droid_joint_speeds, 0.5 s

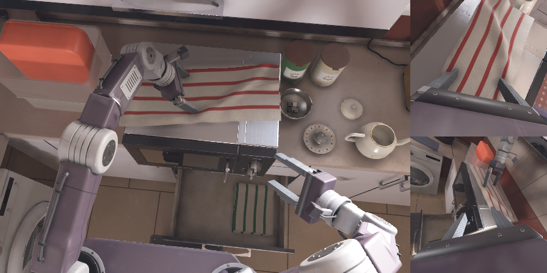R joints 58 20 128 59 69 -21, 367 -267 1295, 56 62 -56, 75 -7 66, 67. L joints -11 61 48 24 59 -69, 610 -12 1198, 14 -39 -91, -94 -34 0, 110. Torso joints 914. Camera 158 -109 2122, 32 4 -95, 10 -99 0

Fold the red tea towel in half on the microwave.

[0.00, 0.00, 0.00, 0.00, 0.00, 0.00, 0.39, -0.05, -0.06, 0.14, -0.09, -0.15, 0.28, 0.00, 0.000]
